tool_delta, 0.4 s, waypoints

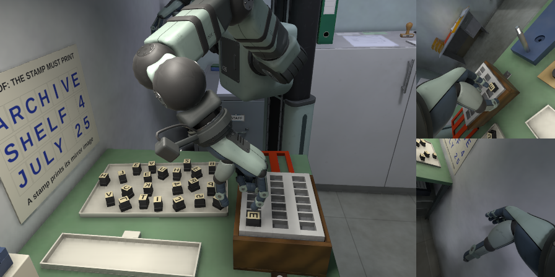R -136 175 1069, 0 100 0, -93 0 -36, 81, tips 13 -10 103, 18 89 104, 3 90 105, -11 90 102. L 34 309 368, -9 100 1, -99 -9 13, 20, tips 13 -17 104, 12 -62 106, 5 -36 62, -9 -34 55. Base. Camera 425, -2 47 88, 100 5 0

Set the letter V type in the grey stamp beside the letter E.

R500500500 L490525502501497543501t500500500i500500500m500500500r500500499 B500500500
